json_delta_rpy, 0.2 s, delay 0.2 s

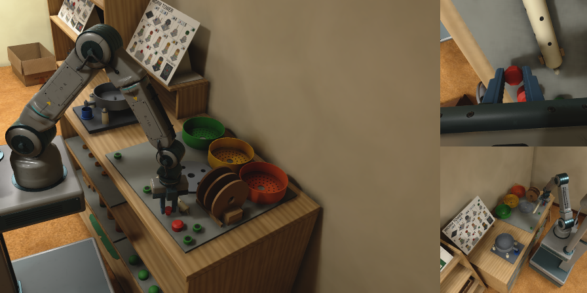R 402 -261 44, 0 0 -100, 98 -20 0, 25. Camera 21 -1099 942, 45 69 -57, 87 -48 11

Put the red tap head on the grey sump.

{"arm": {"position": {"x": -0.6, "y": 45.8, "z": 7.2}, "rotation": {"roll": -0.1, "pitch": -0.1, "yaw": 11.3}, "grip": 0.12}}
